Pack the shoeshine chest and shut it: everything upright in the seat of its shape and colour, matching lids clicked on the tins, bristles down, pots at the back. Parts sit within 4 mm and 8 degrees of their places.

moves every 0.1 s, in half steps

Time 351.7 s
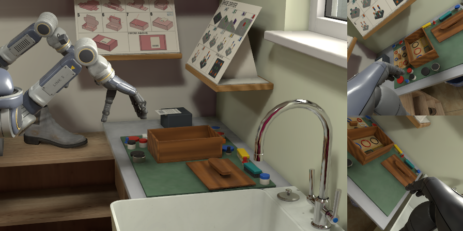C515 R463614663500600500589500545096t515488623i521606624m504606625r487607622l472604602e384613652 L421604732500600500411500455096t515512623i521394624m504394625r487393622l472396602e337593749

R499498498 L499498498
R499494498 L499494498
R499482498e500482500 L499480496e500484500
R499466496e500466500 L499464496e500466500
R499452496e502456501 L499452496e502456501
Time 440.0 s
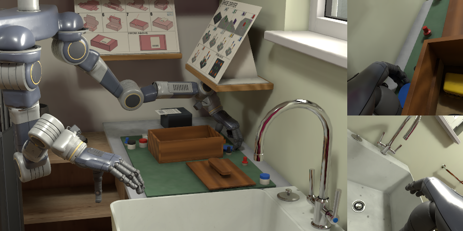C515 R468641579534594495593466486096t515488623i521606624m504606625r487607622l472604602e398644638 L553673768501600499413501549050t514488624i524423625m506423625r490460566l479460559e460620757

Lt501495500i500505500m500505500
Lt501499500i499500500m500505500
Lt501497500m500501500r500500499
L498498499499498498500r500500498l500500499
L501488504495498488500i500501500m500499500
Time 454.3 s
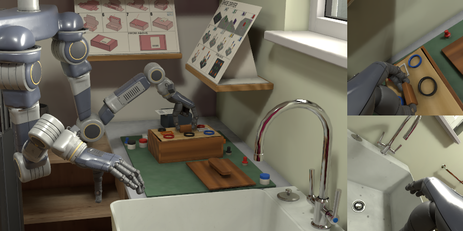C515 R468641579534594495593466486096t515488623i521606624m504606625r487607622l472604602e398644638 L512649755501600501407501464037t516479625i524424626m506431624r490457556l478458551e426645736

L496534499
L498542499t501487497m501499501
L498548499t500486497i500511498m500503499
L498558499
L498562499
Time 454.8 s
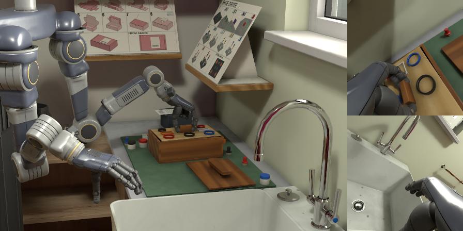C515 R466641578534594495593465486096t515488623i521606624m504606625r487607622l472604602e398644639 L511651755502600501407502464036t516479623i524423626m506433624r490457556l478458551e424645734

L500564500
hold
hold
L500544500
L500524500
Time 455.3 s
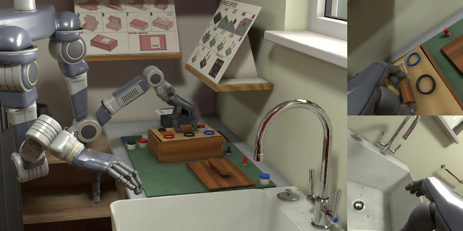C515 R467641578534594495593466486096t515488623i521606624m504606625r487607622l472604602e398644639 L511652755501600501407502464036t516479623i524422625m506434623r490457556l478458551e425645735

L500510500e491500502
L496498499e496498507
L494492498500504500500
L494488498498506499500
L494490500500506500500
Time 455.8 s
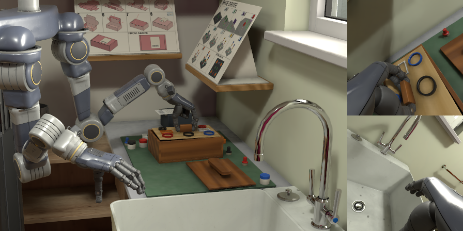C515 R468641579534594495593466486096t515488623i521606624m504606625r487607622l472604602e397645638 L511650755500600500406500466035t515478624i525423626m506434623r490457556l478458551e425645736

hold
hold
Lt503488498i498513498
hold
L498498499500498500500
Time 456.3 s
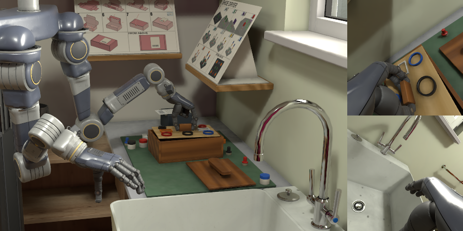C515 R468641579534594495593466486096t515488623i521606624m504606625r487607622l472604602e398644638 L511650755500600500406500467035t515478624i525423626m506434623r490457556l478458551e425645736

L496498499500496500500
L498500499501494498500
L498500499501494498500t504487497
L498500499501494498500
L496500499501492498500
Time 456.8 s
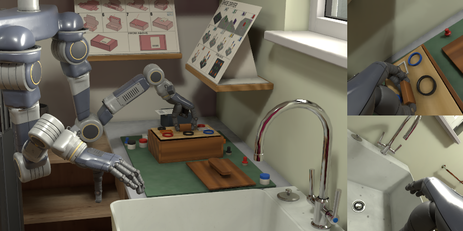C515 R468641579534594495593466486096t515488623i521606624m504606625r487607622l472604602e398644638 L511650755501600501407501462035t516478624i524423626m506434623r490457556l478458551e424645736

L497500497501494498500
hold
hold
hold
L498502499500496500500t501494499i499507499
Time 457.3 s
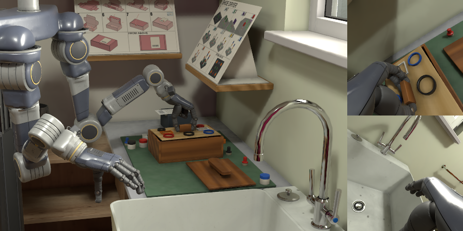C515 R468641579534594495593466486096t515488623i521606624m504606625r487607622l472604602e398644638 L511651755501600501408502460035t516478624i524423626m506434623r490457556l478458551e424645735

L498506499500492500500t500500501i500501500
L498504499t500501500i500498500m500498500
Lt500502500i500497500m500497500
Lt500503499i500496500m500495500
Lt500509500i500493500m500488501r500501502l500501501
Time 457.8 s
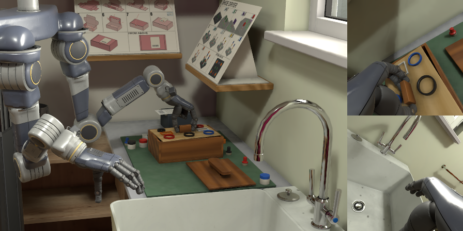C515 R468641579534594495593466486096t515488623i521606624m504606625r487607622l472604602e398644638 L511651755501600501410502457040t516481624i524420626m506431623r490457556l478458551e424645735

L498498499t500510500i500496500m500488502r500503503l501503503
L498494499t499510500i499500499r500502506l500502504
L498488499t499505500i499502500m500496501r500501504l500500505
L498480499t499500500r500500503l501501505
L498468499t500498500i500501500r500500502l501501504
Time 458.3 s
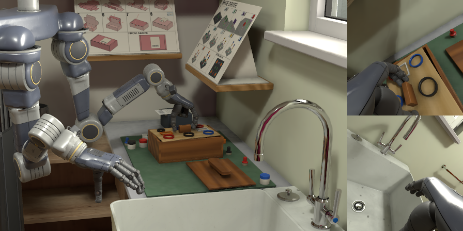C515 R468641579534594495593466486096t515488623i521606624m504606625r487607622l472604602e398644638 L511649755501600501410502457058t515491624i524417626m506419625r490460562l478460557e425645736

L498460501m500499500r500500502
L498472501t500498500r500500502
Lr500500502l500500501
Lr500500502
hold
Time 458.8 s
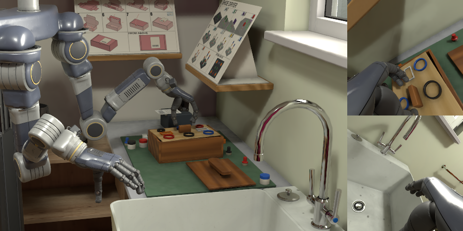C515 R468641579534594495593466486096t515488623i521606624m504606625r487607622l472604602e398644638 L511644755501600501410502457056t515489624i524418625m506418625r490460565l478461559e428644738

L498498499500502500500t500496500i500504500m500504500r500500501
L498494499500514500500t500488500i500512500m500512500
L498492499500528500500t500488500i500512500m500512500
L498492499500534500500t500489500i500511500m500511500
L498492499500536500500t500498500i500505500
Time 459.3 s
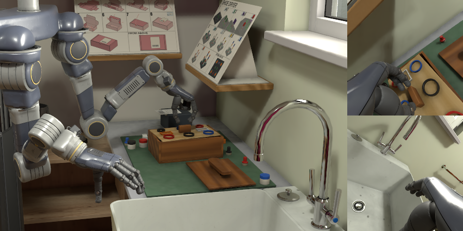C515 R468641579534594495593466486096t515488623i521606624m504606625r487607622l472604602e398644638 L511642755501600501403501477029t515476624i524432625m506432625r490460566l479461560e429643739

L498494499500536500500t500498500i500503500
L498496499500536500500t500502500
L498496499500536500500t500496499i500503499m500502499r500500499l500500499
L498496499500536500500t500498500i499500500m501500500r500500501l501500500
L498496499498536499500t500497500i500501500m500501500r499500500
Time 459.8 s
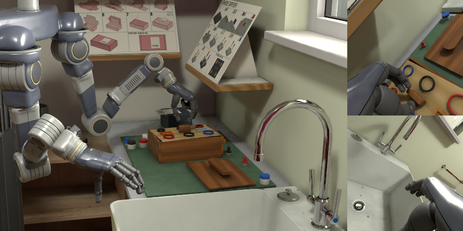C515 R468641579534594495593466486096t515488623i521606624m504606625r487607622l472604602e398644638 L511641755501600500401501511025t515474624i523434625m506434625r490460566l479461559e430642743

L498496499498536499500t500493499i500503500m500503499r500499498l500499498
L498496499500536500500t500499500i500499500m500499500r500499500l500500501
L499498498500536500500i500498500r500500501l500500501
L499498498500534500500
L498498499500534500500
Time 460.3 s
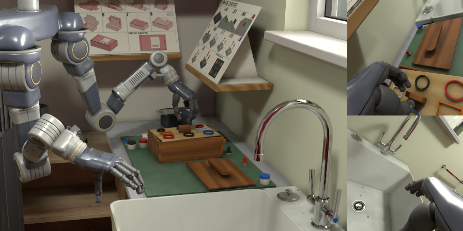C515 R468641579534594495593466486096t515488623i521606624m504606625r487607622l472604602e398644638 L511641755501600500410501544024t515472624i524433625m506433625r490460566l479461560e434639749

L498500499500536500500e512484529
L498500499500536500500
L498498499500536500500
L499500498499536502500
L499500498502536501500
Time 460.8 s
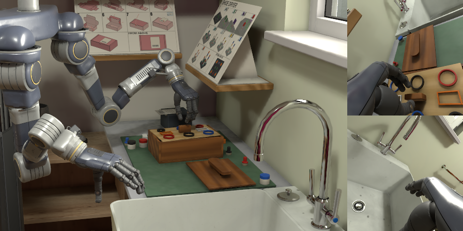C515 R468641579534594495593466486096t515488623i521606624m504606625r487607622l472604602e398644638 L511641755500600499431501573024t515472624i524433625m506433625r490460566l479461560e438635755

L499500498502536501500
L499502498500536500500
L499502498500536500500e512480524
L499504498500534500500e508476531
L498506499500530500500e504478530
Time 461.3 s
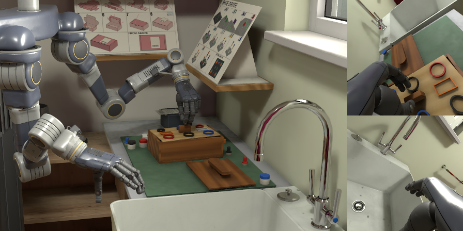C515 R468641579534594495593466486096t515488623i521606624m504606625r487607622l472604602e398644638 L512642754500600500459500591024t515472624i524433625m506433625r490460566l479461560e441630761

L498504501500518500500
hold
hold
hold
L497514497t500496500i500504500m500505500e490500505
L499528498e483502510
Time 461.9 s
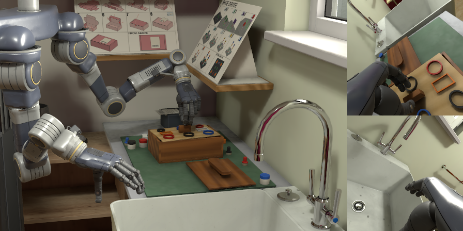C515 R468641579534594495593466486096t515488623i521606624m504606625r487607622l472604602e398644638 L511644755500600500464500593023t515472624i524434625m506434625r490460566l479461560e441628764

L498528499i500504500m500505500e486504504
L498520499t500497500i500504500m500505500
L498510499i500504500m500505500
Lt500497500i500504500m500505500
Lt499497500i500504500m500499500
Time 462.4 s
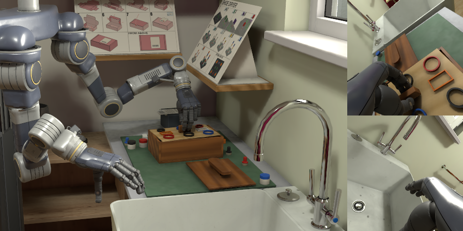C515 R468641579534594495593466486096t515488623i521606624m504606625r487607622l472604602e398644638 L512649755500600500464500593011t516467624i524441625m506442626r490460566l479461560e439629764

Lt499502500i500505500
Lt500499500i500501500m500502499
Lt501490497i499504498m500507498r500500499l500500499
L499494498t502479493i498507497m499511496r500500497l500500497
L499486498t503474489i498511495m499512494l501500497
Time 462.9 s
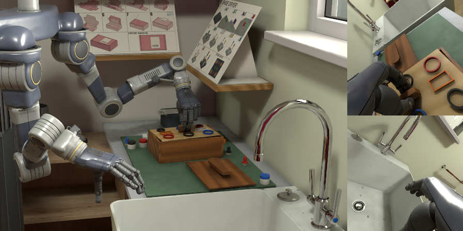C515 R468641579534594495593466486096t515488623i521606624m504606625r487607622l472604602e398644638 L512649755500600500464500593008t515466624i523443625m506443625r490460565l478461559e439629764

L498484499500504500500t503475490r500500497
L498486499500508500500i498512495m499512494r500500497l501499497
L500490500500510500500t502477491
L499492502500510500500r500500497l500500498
Lr500499497l500500498
